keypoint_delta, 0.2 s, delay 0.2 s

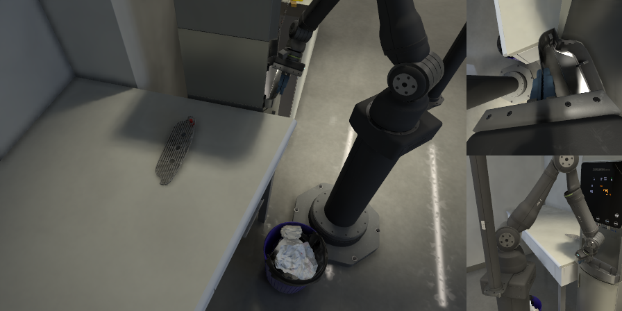R 181 834 952, -29 82 -50, -91 -7 40, 2. Camera 879, 0 79 61, 100 0 0

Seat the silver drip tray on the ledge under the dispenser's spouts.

R500501500515501494485499506
